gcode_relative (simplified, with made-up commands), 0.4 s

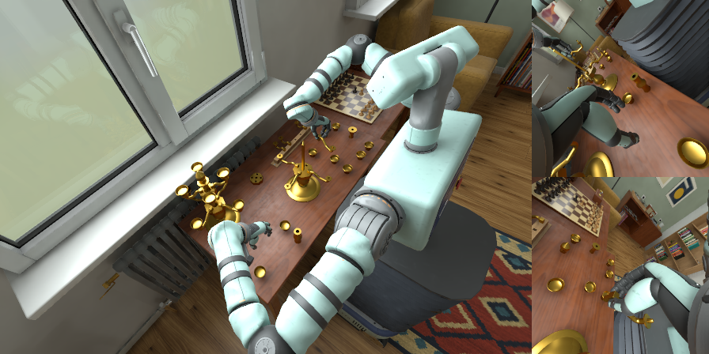R 401 -103 213, -3 1 -100, -49 -87 1, 7, tips 13 28 104, 19 47 105, 6 48 105. L 342 334 122, -1 0 -100, 1 100 0, 48, tips 12 -9 104, 20 -70 105, 6 -69 105. Base. Camera 37 536 909, 46 -41 -79, -76 -64 -11

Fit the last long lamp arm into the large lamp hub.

T1 G91 G1 X-9.9 Y25.0 Z1.0 A-0.2 B0.9 C33.3 S0.0
T2 G91 G1 X0.0 Y0.0 Z0.0 A0.0 B0.0 C0.0 S47.7
